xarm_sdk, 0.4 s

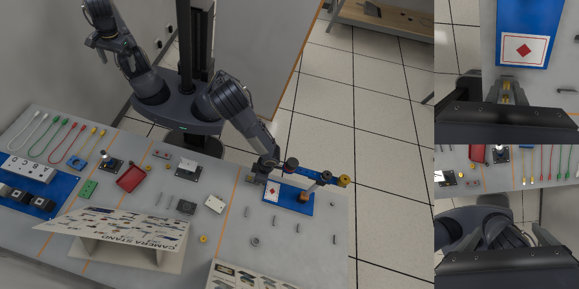R 156 -201 353, 0 0 -100, 0 -100 0, 110. L 286 455 26, 0 1 -100, 100 0 0, 28. Base. Camera 776 345 1002, -52 -10 -85, -30 95 7
right.set_servo_cartesian([155.8, -200.5, 353.4, -179.9, -0.2, 0.0])
right.set_gripper_position(850)
left.set_servo_cartesian([286.0, 454.5, 25.7, -179.9, -0.3, 90.0])
left.set_gripper_position(218)
base.move(0.0, 0.0, 0.0)

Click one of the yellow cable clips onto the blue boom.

left.set_servo_cartesian([286.6, 454.6, 26.2, -179.9, -0.3, 90.0])
left.set_gripper_position(2)
base.move(-0.1, 0.1, 0.0)
